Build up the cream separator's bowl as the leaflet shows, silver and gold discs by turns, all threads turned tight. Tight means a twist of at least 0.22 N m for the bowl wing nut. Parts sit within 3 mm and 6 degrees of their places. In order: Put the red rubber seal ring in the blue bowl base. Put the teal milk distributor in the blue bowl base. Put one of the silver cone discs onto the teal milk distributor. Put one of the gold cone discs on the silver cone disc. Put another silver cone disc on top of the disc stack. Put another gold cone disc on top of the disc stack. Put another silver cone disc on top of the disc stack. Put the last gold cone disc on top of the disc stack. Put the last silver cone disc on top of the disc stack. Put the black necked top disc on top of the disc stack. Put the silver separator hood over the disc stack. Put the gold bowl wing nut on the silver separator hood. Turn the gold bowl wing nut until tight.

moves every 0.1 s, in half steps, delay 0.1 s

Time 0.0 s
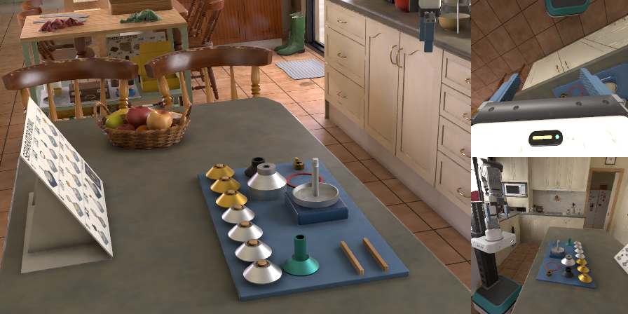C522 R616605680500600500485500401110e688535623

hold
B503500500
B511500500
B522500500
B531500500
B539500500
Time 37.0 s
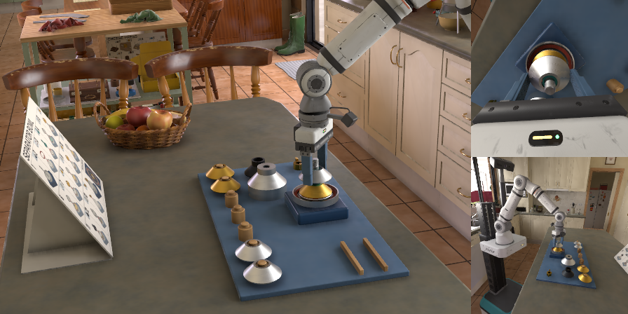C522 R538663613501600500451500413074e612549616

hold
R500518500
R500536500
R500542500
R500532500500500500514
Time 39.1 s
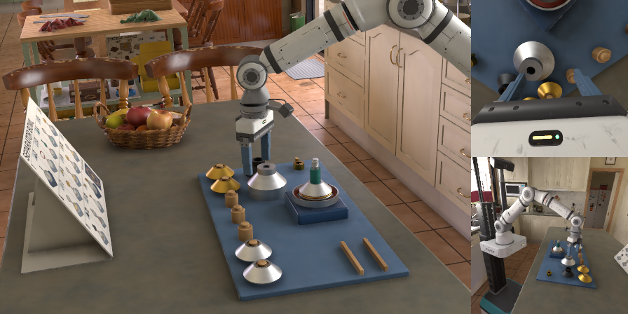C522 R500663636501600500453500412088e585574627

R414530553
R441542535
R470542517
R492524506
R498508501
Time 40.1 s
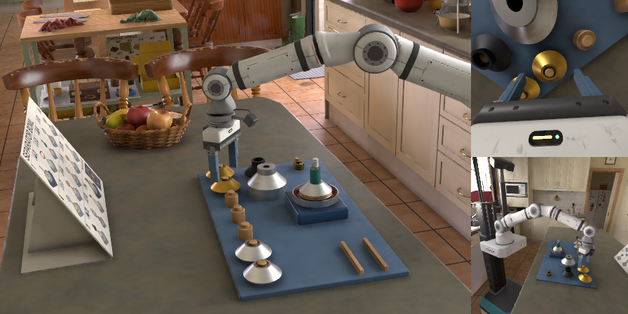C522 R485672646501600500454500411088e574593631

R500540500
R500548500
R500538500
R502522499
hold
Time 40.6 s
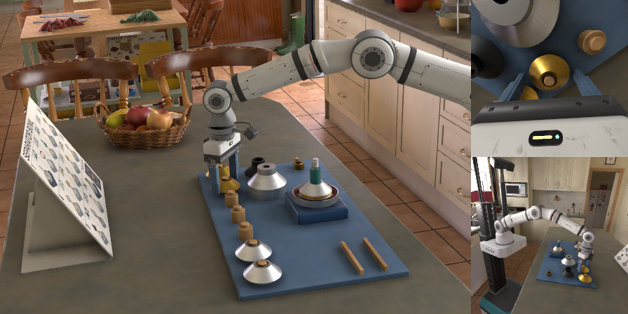C522 R485681646501600500454500411088e572596632

hold
R500498500501500502460
R500498500501500502460
R502500499500500500460
R502500499500500500460
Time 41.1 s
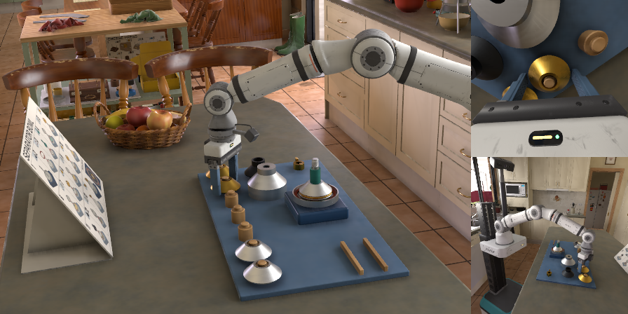C522 R485681646500600500454500411075e573596632

R500500500500500500490
R500500500500500500490
R500496500500500500490
R502480499
R506456498
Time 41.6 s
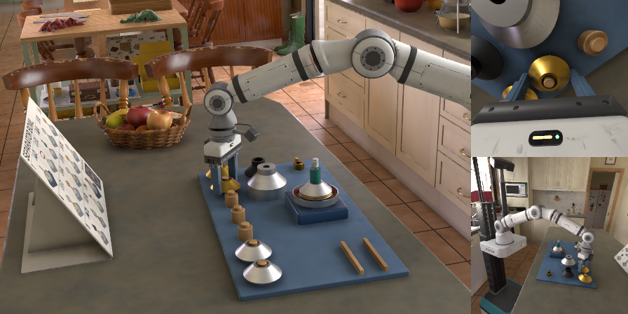C522 R485680646500600500454500411074e573595631

R522432486
R543420473
R564424460
R578436454
R583450450
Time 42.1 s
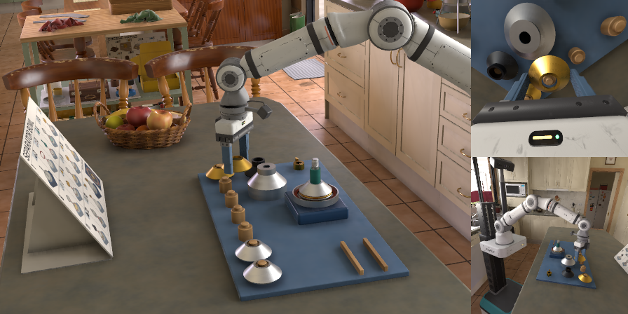C522 R497662638499600500454500411074e585574627

R586456447
R588460446
R589462443
R590464445
R588464446
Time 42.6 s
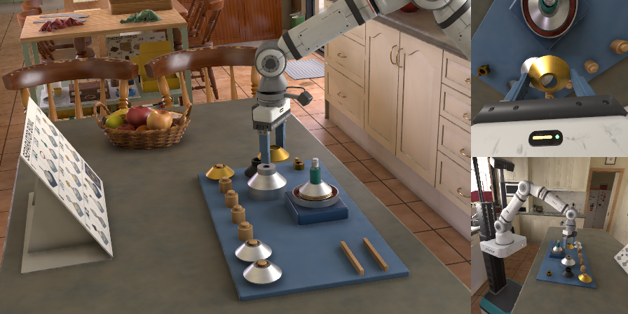C522 R519652624499600500454500411074e604554620

R588468446
R584478447
R564496460499498498500
R538512476
R515514489
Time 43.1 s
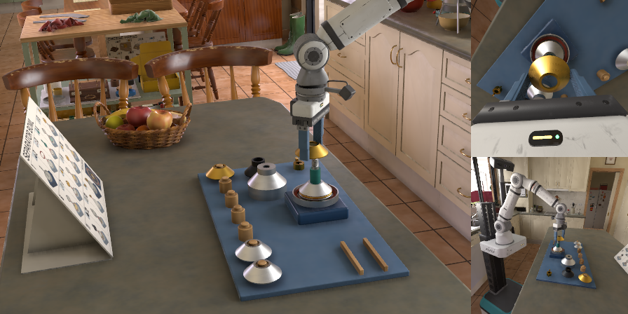C522 R538649613500600500455500411074e619545616

hold
R502498499
hold
R500504500
R500522500
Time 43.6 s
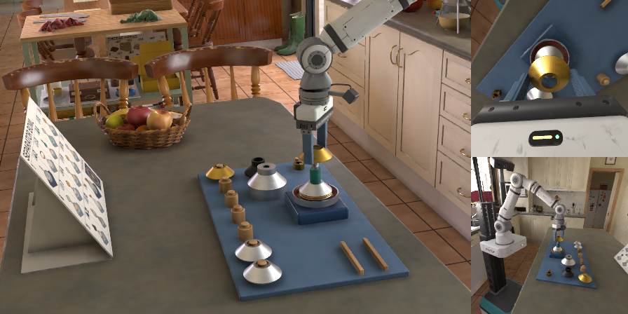C522 R538650612500600500455500411074e619545616

R499542503
R498552501
R498550501
R500536500
R503524501
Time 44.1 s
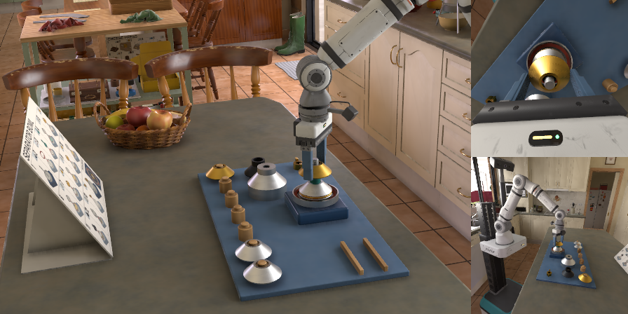C522 R538661613500600500455500411074e613548616

hold
R500504500
R500500500
hold
R500502500
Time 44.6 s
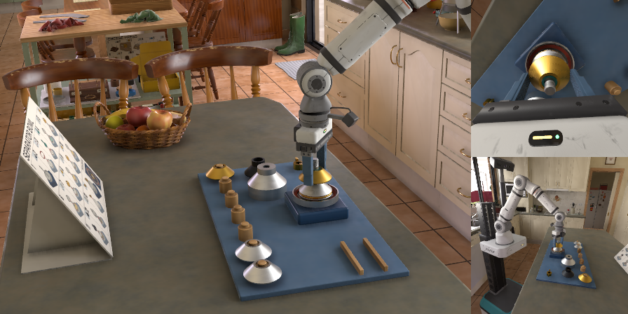C522 R538663613500600500455500411074e613548616

R500516500
R499532498
R499536498
R502528499500500500514
R502514499
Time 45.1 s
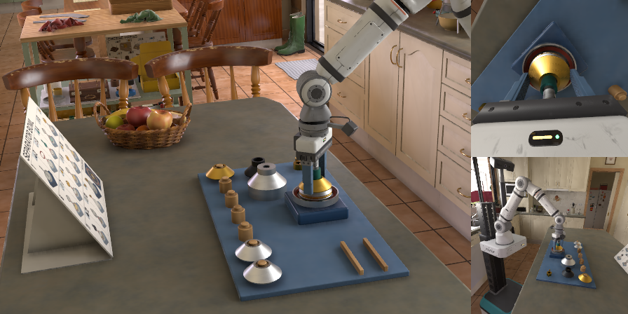C522 R538669612500600500455500411074e609551615

hold
hold
hold
hold
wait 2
R500478500
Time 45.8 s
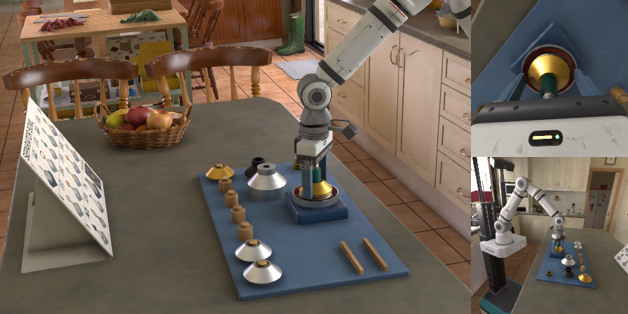C522 R538670612500600500455500411088e609551615

R500452500
R497422497
R494404490500502500500
R480408474
R468430455
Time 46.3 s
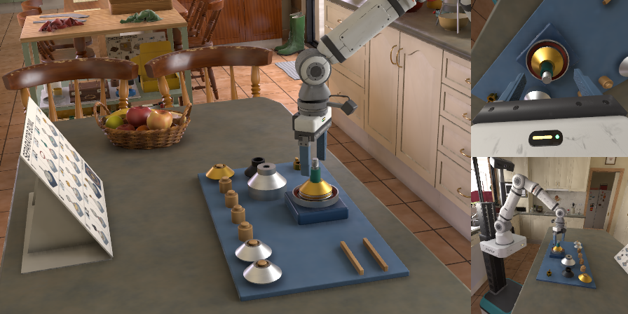C522 R536651610500600500454500411088e617546615

R451474434
R441516421
R437538416
R437542416500502500500
R439540415
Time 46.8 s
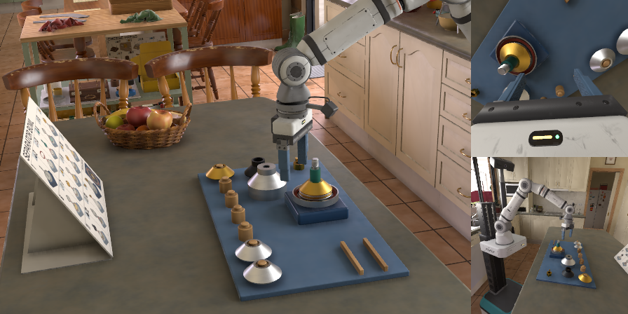C522 R521652591501600500454501411088e604555606

R439540415
R438540415
R437540418
R440544419498502501500
R446550427
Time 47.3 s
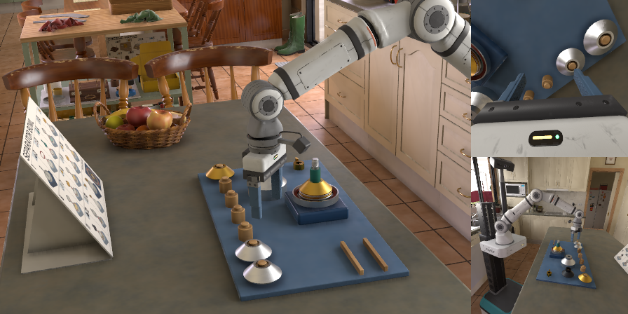C522 R505663569501600500453501412088e589573594

R465550452
R484544476
R495524493
hold
hold
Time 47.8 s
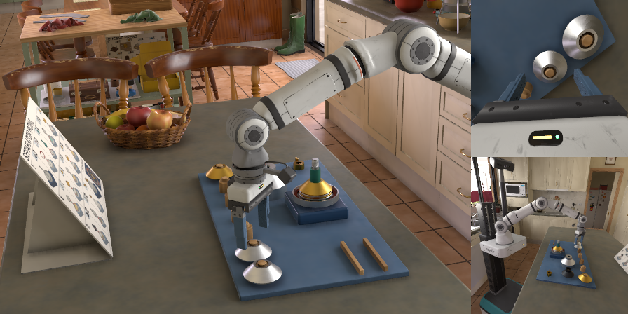C522 R500672562501600500452500412088e583582590

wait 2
R500512500
R500526500
R500536500
R500536500
R500530500
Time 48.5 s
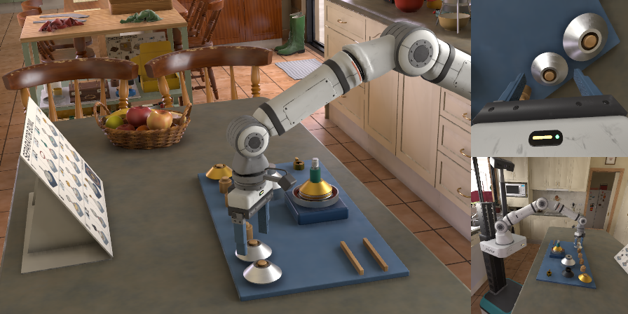C522 R500677562501600500452500412088e582585590

R500524500
R500512500
R500504500
hold
R500500500500500500460
R500498500500500500460
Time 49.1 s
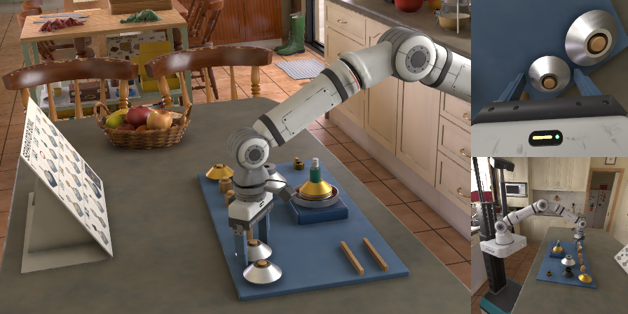C522 R500681562501600500452500412088e581586589

R500498500500500500460
R500498500500500500460
R500500500500500500460
R500500500500500500490
R501496502500500500490
R503478503500500500490
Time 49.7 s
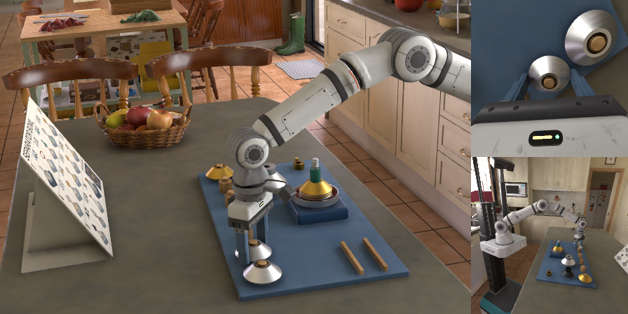C522 R500681562501600500452500412074e581586589

R508456508
R522438528
R539432551
R551432570
R557440574
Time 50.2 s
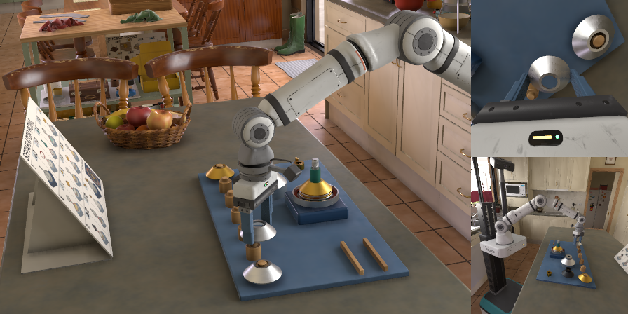C522 R506668570500600500453500412074e589572596

R558446577
R559448579
R560448581
R562450580
R561452579
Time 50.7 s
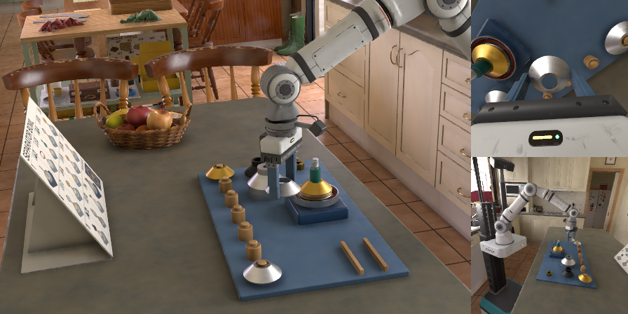C522 R521654590500600499452499412074e605554607

R562456580
R561466583
R559480579
R541504557
R521524530
